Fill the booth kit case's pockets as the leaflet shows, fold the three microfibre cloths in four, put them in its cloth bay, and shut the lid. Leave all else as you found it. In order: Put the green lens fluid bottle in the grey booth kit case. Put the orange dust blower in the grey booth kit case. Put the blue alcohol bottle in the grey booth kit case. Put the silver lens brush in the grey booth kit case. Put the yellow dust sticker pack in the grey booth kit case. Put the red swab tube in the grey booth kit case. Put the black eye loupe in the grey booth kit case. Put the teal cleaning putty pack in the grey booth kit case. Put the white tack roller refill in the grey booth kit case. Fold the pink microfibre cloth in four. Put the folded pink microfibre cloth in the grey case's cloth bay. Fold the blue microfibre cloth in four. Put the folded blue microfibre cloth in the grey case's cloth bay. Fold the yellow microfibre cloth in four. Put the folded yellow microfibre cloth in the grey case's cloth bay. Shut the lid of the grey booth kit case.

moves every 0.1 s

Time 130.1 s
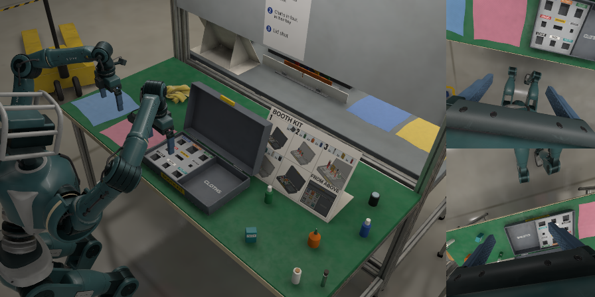C541 R449740535501600500432501573110e433708466 L395741598500600500567500426110e322703602

hold
B501499501
B502496503
B505491506
B508486510
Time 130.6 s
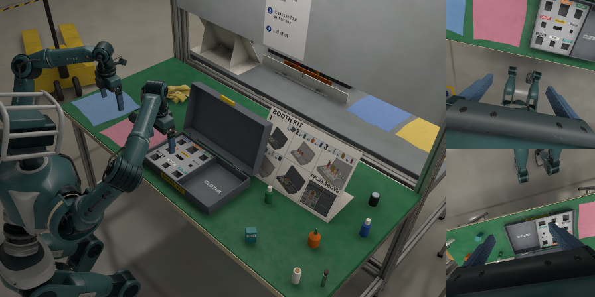C541 R450739535501600500432501573110e436708466 L396741598500600500568500427110e323703601

B511481513
B513478516
B515474519
B517471522
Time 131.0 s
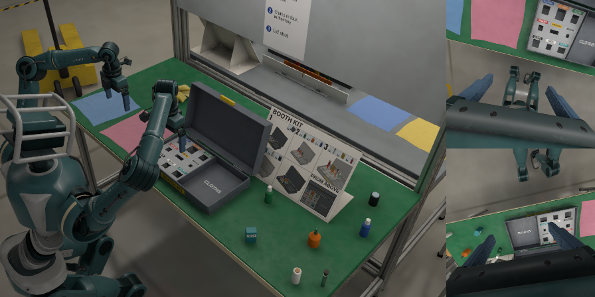C541 R459740537501600500428501570110e447708467 L402741597500600500571500430110e329703597

B519468524
B520466525
B521464526
B522463528
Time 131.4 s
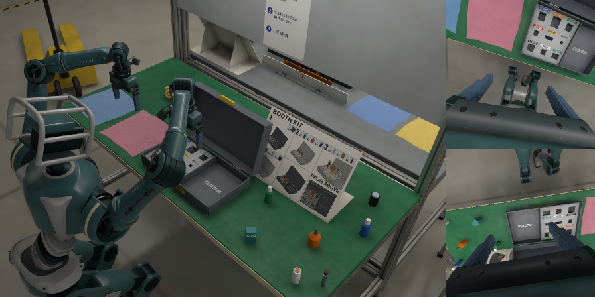C541 R473740542501600500424501564110e466708471 L412741597500600500576500435110e338703592

B523462529
B523461529
B523461528
B522462527
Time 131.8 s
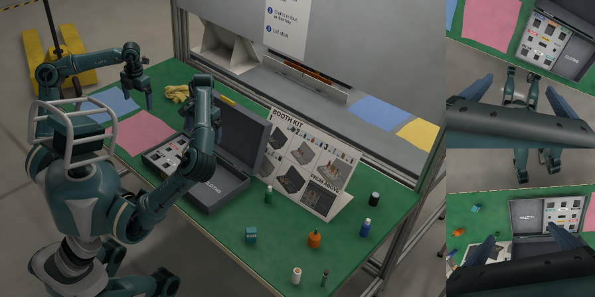C541 R488740548501600500418501558110e487708477 L422741598500600500581500442110e349703587

B521464526
B520466525
B519468524
B517471522
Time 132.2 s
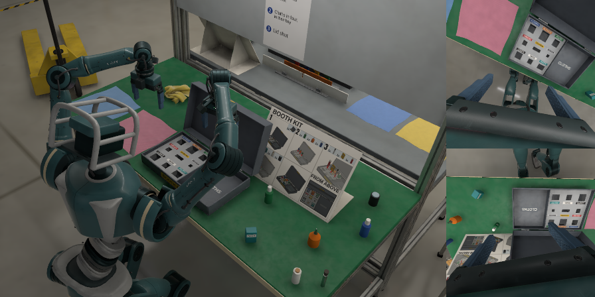C541 R500740553501600500415501552110e505708483 L431741599500600500585500447110e360703583

B515474519
B513478516
B511482513
B508486511
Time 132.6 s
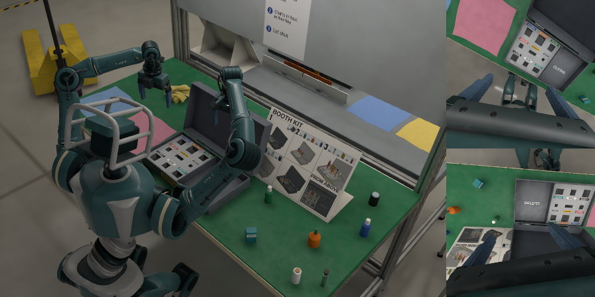C541 R510740559501600500412501547110e517708488 L438741601500600500588500452110e367703580

B505490507
B503495504
hold
hold
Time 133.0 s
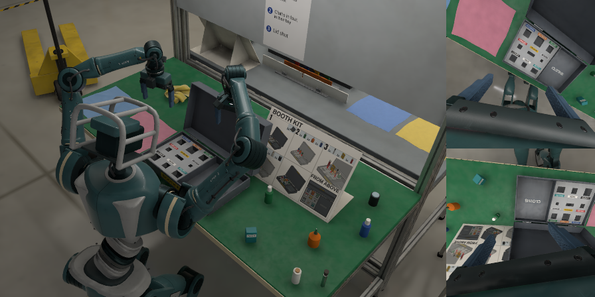C541 R512740560501600500411501546110e520708490 L440741601500600500588500453110e369703580

hold
hold
hold
hold
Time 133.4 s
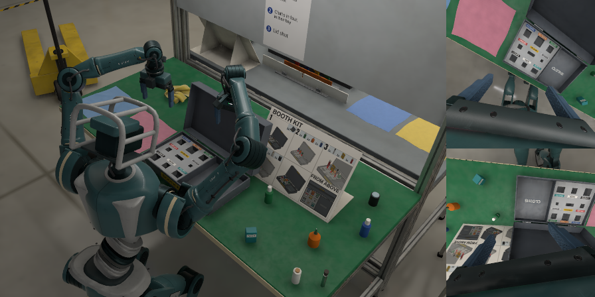C541 R512740560501600500411501546110e520708490 L440741601500600500588500453110e369703580

R502503499500501500500 L497502501500500499500
R506508497500502500492e509508498 L493505503499500498490
R511515495500503500500e519516496 L486510507498500497500
R516522493500504500488e524522494 L480515510497500495484
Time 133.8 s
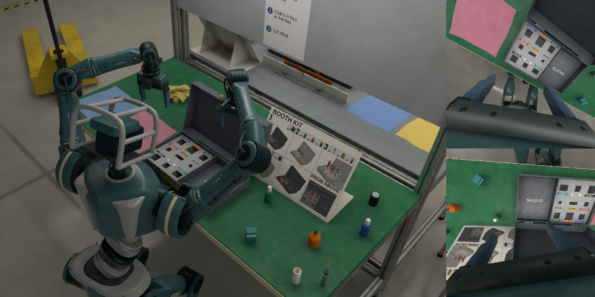C541 R514743559501600500412501548102e524711489 L437743603502600499588497453100e365704581

R520528491500506500500e523522490 L475519512497500494500e463517515
R523531490500507500492e521524488 L471521513496500493489e460524519
R524532490500507500500 L470522514496500493500
R524533490500507500492 L470522514496500493489
